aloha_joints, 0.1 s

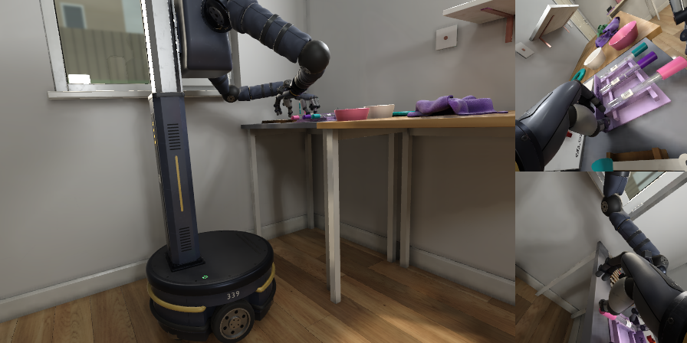R joints 43 38 -73 107 94 -33 -63, 407 38 823, 17 45 -87, -19 89 42, 37, tips -5 19 122, 24 71 125, 6 71 125, -10 40 66, -22 39 60. L joints 40 25 -40 75 83 -58 -57, 602 75 812, 13 -27 -95, -28 91 -29, 4, tips 15 -31 124, 16 -58 124, 7 -43 74, -10 -40 66, -21 -39 59. Torso joints 672. Base. Camera -304 -1181 807, 41 89 -17, 90 -43 -6
[0.705, 0.441, -0.693, 1.308, 1.445, -1.018, -0.993, 0.05, 0.015, -0.031, 0.124, 0.016, -0.058, 0.124, 0.007, -0.043, 0.074, -0.010, -0.040, 0.066, -0.021, -0.039, 0.059, 0.755, 0.664, -1.268, 1.874, 1.638, -0.579, -1.105, 0.38, -0.005, 0.019, 0.122, 0.024, 0.071, 0.125, 0.006, 0.071, 0.125, -0.010, 0.040, 0.066, -0.022, 0.039, 0.060, 0.672, 0.000, 0.000, 0.000]

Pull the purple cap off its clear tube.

[0.725, 0.460, -0.695, 1.354, 1.440, -1.031, -0.937, 0.06, 0.015, -0.031, 0.124, 0.015, -0.061, 0.125, 0.007, -0.044, 0.074, -0.010, -0.040, 0.066, -0.021, -0.039, 0.059, 0.792, 0.675, -1.261, 1.916, 1.619, -0.598, -1.036, 0.35, 0.013, 0.022, 0.124, 0.024, 0.071, 0.125, 0.006, 0.071, 0.125, -0.010, 0.041, 0.066, -0.021, 0.039, 0.060, 0.672, 0.000, 0.000, 0.000]
